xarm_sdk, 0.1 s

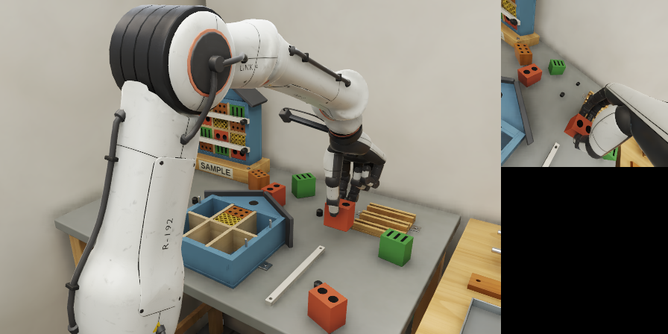R 658 138 925, -12 -2 -99, 97 22 -12, 36, tips 21 38 176, 33 95 178, 8 95 177, -14 59 81, -31 59 73. Base. Camera -73 -354 1384, 63 67 -39, 73 -69 -2
arm.set_servo_cartesian([657.8, 138.2, 924.8, -173.3, -0.6, 102.6])
arm.set_gripper_position(223)
arm.move_thumb(21.5, 38.3, 176.2)
arm.move_index(33.2, 95.3, 177.6)
arm.move_middle(8.4, 95.3, 177.4)
arm.move_ring(-14.3, 59.1, 80.6)
arm.move_little(-30.9, 59.1, 73.1)
base.move(0.0, 0.0, 0.0)

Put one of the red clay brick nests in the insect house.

arm.set_servo_cartesian([630.0, 148.0, 968.9, -173.1, -0.6, 102.7])
arm.set_gripper_position(132)
arm.move_thumb(22.3, 50.8, 173.5)
arm.move_index(32.4, 88.6, 176.0)
arm.move_middle(8.2, 88.8, 175.3)
arm.move_ring(-14.3, 60.6, 79.3)
arm.move_little(-30.7, 59.7, 72.6)
base.move(-0.2, -0.1, 0.0)
